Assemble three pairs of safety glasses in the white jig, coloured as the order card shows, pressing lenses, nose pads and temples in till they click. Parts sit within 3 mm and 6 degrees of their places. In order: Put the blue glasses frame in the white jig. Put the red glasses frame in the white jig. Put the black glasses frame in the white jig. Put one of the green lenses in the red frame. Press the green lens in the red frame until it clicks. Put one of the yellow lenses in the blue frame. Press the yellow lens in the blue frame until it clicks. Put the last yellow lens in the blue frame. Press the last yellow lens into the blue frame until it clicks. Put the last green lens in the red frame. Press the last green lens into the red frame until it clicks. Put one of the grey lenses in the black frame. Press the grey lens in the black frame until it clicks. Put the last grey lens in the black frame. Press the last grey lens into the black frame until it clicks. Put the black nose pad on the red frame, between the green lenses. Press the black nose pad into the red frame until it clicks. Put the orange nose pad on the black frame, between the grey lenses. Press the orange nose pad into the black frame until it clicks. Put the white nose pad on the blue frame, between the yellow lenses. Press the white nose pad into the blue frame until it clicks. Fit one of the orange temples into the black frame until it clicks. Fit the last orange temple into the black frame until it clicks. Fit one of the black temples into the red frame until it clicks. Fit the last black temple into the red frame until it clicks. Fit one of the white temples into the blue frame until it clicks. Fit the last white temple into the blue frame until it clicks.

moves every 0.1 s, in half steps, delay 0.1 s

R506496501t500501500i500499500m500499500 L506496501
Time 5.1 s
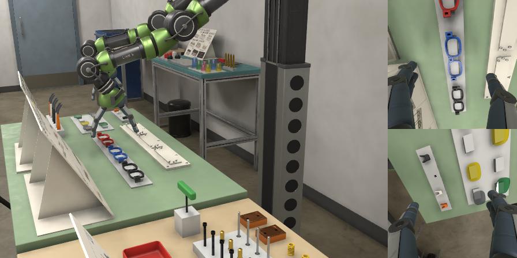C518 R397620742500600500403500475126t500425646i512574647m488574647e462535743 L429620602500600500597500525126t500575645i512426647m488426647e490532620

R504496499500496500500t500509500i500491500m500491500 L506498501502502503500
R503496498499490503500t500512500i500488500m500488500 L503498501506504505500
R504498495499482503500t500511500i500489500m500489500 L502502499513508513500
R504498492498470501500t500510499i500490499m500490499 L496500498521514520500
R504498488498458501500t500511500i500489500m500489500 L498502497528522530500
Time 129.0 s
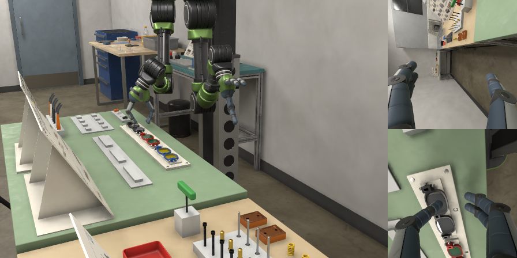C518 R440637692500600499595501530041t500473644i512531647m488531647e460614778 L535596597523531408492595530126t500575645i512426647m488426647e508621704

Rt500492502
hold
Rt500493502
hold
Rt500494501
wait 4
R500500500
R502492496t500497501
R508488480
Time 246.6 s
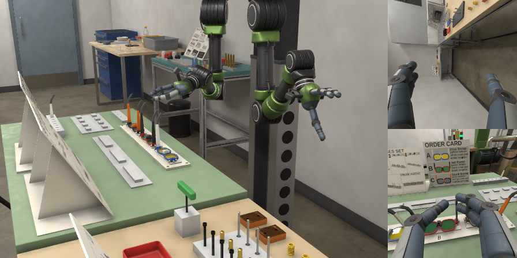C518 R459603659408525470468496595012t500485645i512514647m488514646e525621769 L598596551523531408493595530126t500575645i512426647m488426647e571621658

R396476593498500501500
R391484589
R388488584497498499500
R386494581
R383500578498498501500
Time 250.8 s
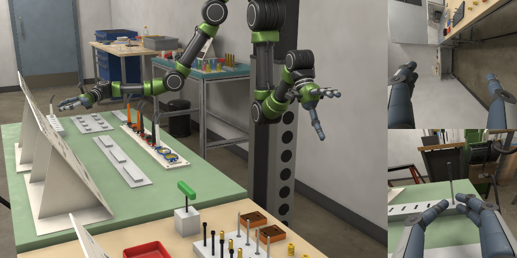C518 R345630723410524463462500592012t500485645i512514647m488514646e473606765 L598596551523531408493595530126t500575645i512426647m488426647e571621658

R459510482
R460508484
R470506489
hold
hold
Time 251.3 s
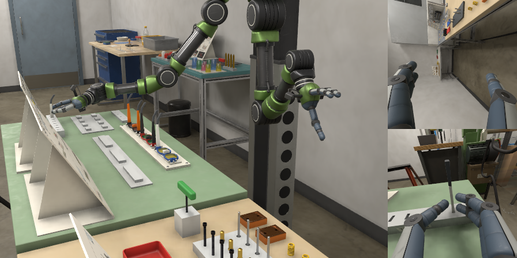C518 R337632719409524465464500593012t500485645i512514647m488514646e465600763 L597596551523531408493595530126t500575645i512426647m488426647e571621658

R500498500
Rt500503500i500496500m500497500
Rt500504500i500495500m500496500
Ri500495500m500496500
Rt500504500i500494499m500496500
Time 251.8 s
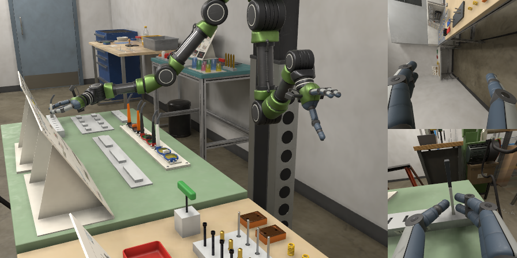C518 R336632719409524465464500593006t500487645i512511647m488511646e465600763 L598596551523531408493595530126t500575645i512426647m488426647e571621658

Rt500504500i500494499m500496500
Rt500499500i500498500m500495500
Rt500505497i500496498m500496498
Rt500517491i500487494m500488494
Rt500527484i500480489m500481489
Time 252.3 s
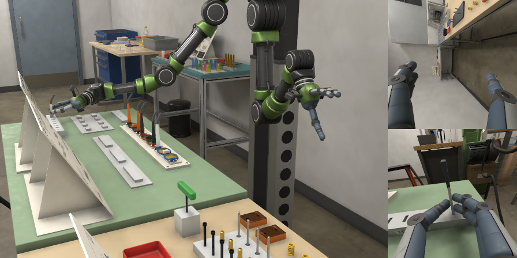C518 R336632719409524465464500593002t500488645i512507647m488508647e465600763 L598596551523531408493595530126t500575645i512426647m488426647e571621658

Rt500528483i500478488m500479488
hold
Rt500526484i500478488m500479488
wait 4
R504496502
hold
hold
hold
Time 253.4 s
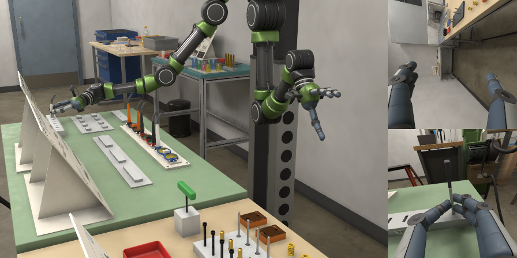C518 R336632719409524465464500593000t500491644i512507646m488507646e465600763 L597596551523531408493595530126t500575645i512426647m488426647e571621658

R504490502499500503500
R504484502
R504470502
R504458502500500500500
R503450501
R501446502
